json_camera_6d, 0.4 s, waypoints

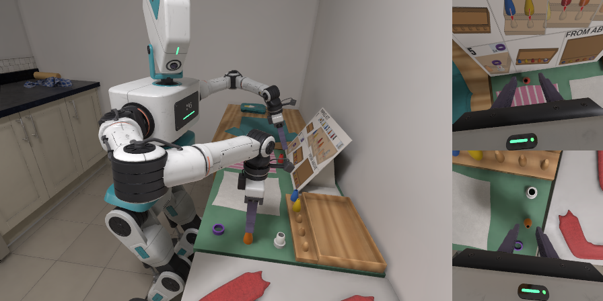R 71 213 696, -4 89 45, -13 44 -89, 46. L 285 -32 1144, 32 87 38, -13 44 -89, 60. Base. Camera 577, 5 -89 -45
{"right": {"position": [0.071, 0.213, 0.696], "rotation": [0.991, 0.095, -0.093, -0.126, 0.438, -0.890], "gripper": 0.046}, "left": {"position": [0.285, -0.032, 1.144], "rotation": [0.939, -0.237, -0.251, -0.128, 0.436, -0.891], "gripper": 0.060}, "base": [0.000, 0.000, 0.000]}

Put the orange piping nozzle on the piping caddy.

{"right": {"position": [0.071, 0.214, 0.696], "rotation": [0.991, 0.096, -0.093, -0.125, 0.438, -0.890], "gripper": 0.046}, "left": {"position": [0.286, -0.037, 1.153], "rotation": [0.935, -0.244, -0.257, -0.128, 0.443, -0.887], "gripper": 0.060}, "base": [0.000, 0.000, 0.000]}
